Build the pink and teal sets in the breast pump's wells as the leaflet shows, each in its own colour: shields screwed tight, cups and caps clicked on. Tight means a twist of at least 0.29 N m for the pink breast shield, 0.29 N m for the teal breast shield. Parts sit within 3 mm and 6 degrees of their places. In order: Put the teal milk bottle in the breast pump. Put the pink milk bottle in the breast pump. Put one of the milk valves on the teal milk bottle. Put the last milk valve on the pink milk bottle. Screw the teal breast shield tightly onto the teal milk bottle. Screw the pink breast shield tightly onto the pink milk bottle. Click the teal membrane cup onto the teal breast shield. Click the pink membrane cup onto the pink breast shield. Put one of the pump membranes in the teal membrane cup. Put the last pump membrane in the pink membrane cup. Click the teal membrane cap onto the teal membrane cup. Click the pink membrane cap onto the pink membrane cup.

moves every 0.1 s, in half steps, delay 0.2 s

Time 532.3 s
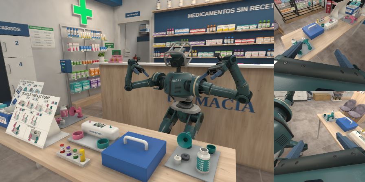C513 R515547602549547426430471435110e478586678 L605541500420551468477522595110e687577528

hold
R500496500 L500496500
R500488500e500488500 L500488500e500488500
R500476500e500476500 L500476500e500476500
R500466500e500466500 L500466500e500466500
R500456500e499458497 L500456500e499458497
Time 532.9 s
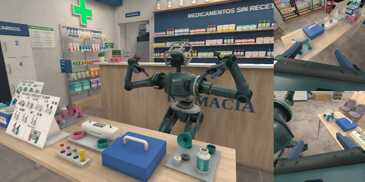C513 R515545602549547426430471435110e478585678 L605539500420551468477522595110e687576527

R500448500e498450495 L500448500e497450496
R500450500e499450497 L500450500e498450499
R500454500e500454500 L500454500e500454500
R500456500e499456502 L500456500e502456501
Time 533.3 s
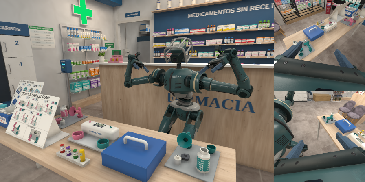C513 R515535602549547426430471435110e478576677 L605529500420551468477522595110e687567527

R500462500e499462502 L500462500e502462501
R500466500e500466500 L500466500e500466500
R500466500e500466500 L500464500e498466499
R500466500e502466501 L500466500e500468500
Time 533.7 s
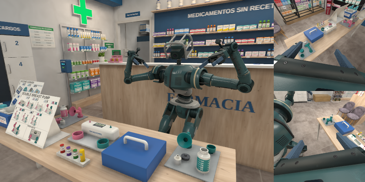C513 R515526602549547426430471435110e477566678 L605521500420551469477522595110e687557527

R500460500e500460500 L500462500e500462500
R500460500e500460500 L500460500e502460501
R500464500e500464500 L500464500e502462501
R500468500e502466501 L500466500e500466500
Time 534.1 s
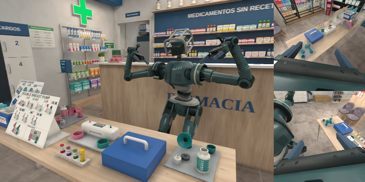C513 R515517602549547426430471435110e477557677 L605512500420551468477522595110e687547527

R500460500e500460500 L500460500e500460500
R500458500e500460500 L500460500e500460500
R500458500e500458500 L500460500e500458500
R500460500e502460501 L500460500e500460500
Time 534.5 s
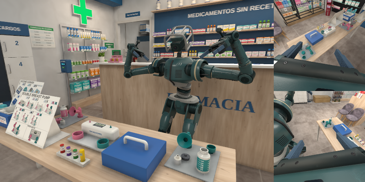C513 R515510602549547426430471435110e478551677 L605505500420551468477522595110e687541527

R500464500e502462505 L500464500e501462503
R500474500e504470506 L500474500e503472504
R500486500e502484505 L500486500e503484504
hold
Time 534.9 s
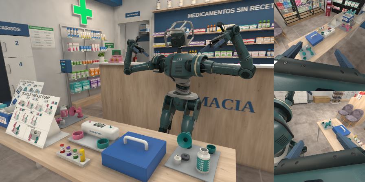C513 R515502602549547426430471435110e478542678 L605497500420551468477522595110e687533527

hold
hold
hold
hold
hold
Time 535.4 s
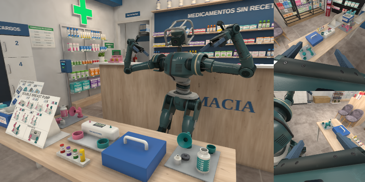C513 R515501602549547426430471435110e478540678 L605496500420551468477522595110e687531528

L499502497502498501500
L497504492504498500500
L494508488504496500500
L492510485506494501500
L491512482509492500500e493504492
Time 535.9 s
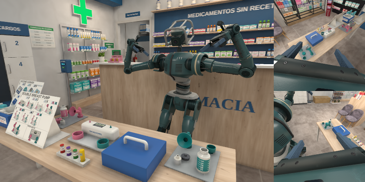C513 R515501602549547426430471435110e478540678 L604496499420552469476520595110e687531528

L491514478511492501500
L490518475511490501500
L489522472513488500500e494502495
L488526470513488500500e492502494
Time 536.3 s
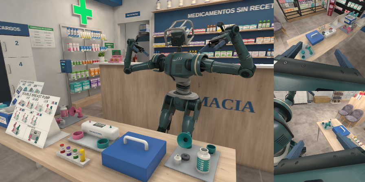C513 R515501602549547426430471435110e478540678 L602499495422553468470513594110e686531526

L485528466513488500500e494502495
L484534464516484499500e491502491
L484534464516482499500e491498491
L485538462516482499500e489502490
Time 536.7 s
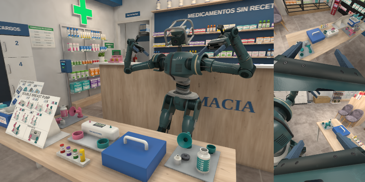C513 R515501602549547426430471435110e478540679 L600505488425557466462504592110e685531525

L485540462516482499500e489502490
L486544460515480496500e489502490
L486548460515480496500e494494495
L488550461515478496500e494498495
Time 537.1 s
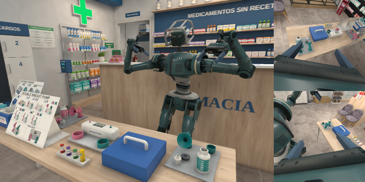C513 R515501602549547426430471435110e478540678 L596514480431562464449493586110e683532523

L492554461513476495500e492500494
L493554459512476494500e489500490
L495556460512478494500e489498490
L499556462512476494500e494496495
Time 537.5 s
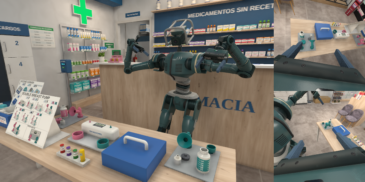C513 R515501602549547426430471435110e478540679 L594524472439569460436487575110e681531522

L502556463511476492500e494498495
L506558465508476493500
L508558466508476493500
L511556468506476492500e497496496
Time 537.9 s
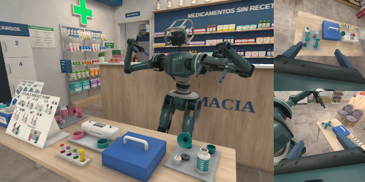C513 R515501602549547426430471435110e478540679 L594536463450575456423485562110e679530520

L513552469503478493500e499492497
L517552470503478493500e499492497
L520550472503478493500e497492496
L522546473502480492500e499494497
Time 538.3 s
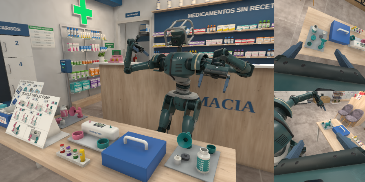C513 R515501602549547426430471435110e478540679 L596550456463580452412487546110e678530519

L523544476500482491500e497496496
L524542478499482493500e499494497
L523538480499484493500e499496497
L524534483499484493500e501496498
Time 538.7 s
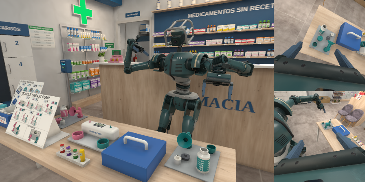C513 R515501602549547426430471435110e478540679 L600558451474582448406492534110e677529519

L521532484500486496500e498500499
L520528485500488496500e503498499
L519526489498490495500e501496498
L518518491498490495500
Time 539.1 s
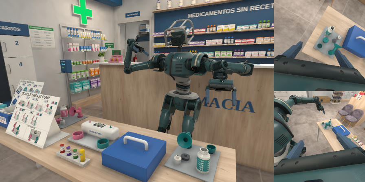C513 R515501602549547426430471435110e478540679 L605565447483582446403496524110e677528519

L515516492499492497500
L512514493499494497500
L512512494499496497500
L505508498
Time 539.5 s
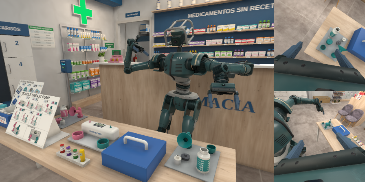C513 R515501602549547426430471435110e478540679 L609570445490582444401499517110e677528518

L503502499
hold
L500500500
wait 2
B502499501
B507497503
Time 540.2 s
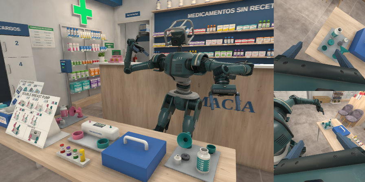C513 R515501602549547426430471435110e478540679 L610571445491582444401500516110e677528519

B516494507
B525490511
B534486514
B542483518
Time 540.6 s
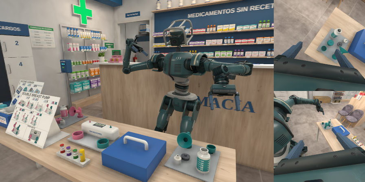C513 R512501599549547427431470434110e475540676 L608571443491582443401500515110e675528518

B549480521
B554478523
B559477525
B563476527
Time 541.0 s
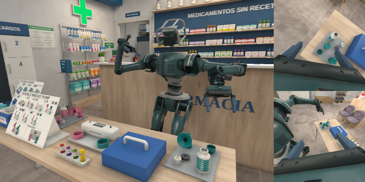C513 R495501586553547430434471431110e455540663 L600571436494582443400500509110e664528515

B565475528
B566475528
B565475527
B563475527
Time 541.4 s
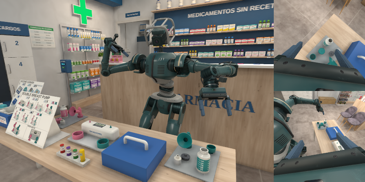C513 R472501566559547434440471425110e428540640 L589571425499582443400500501110e647528509

B559476526
B555478524
B550481521
B543483518
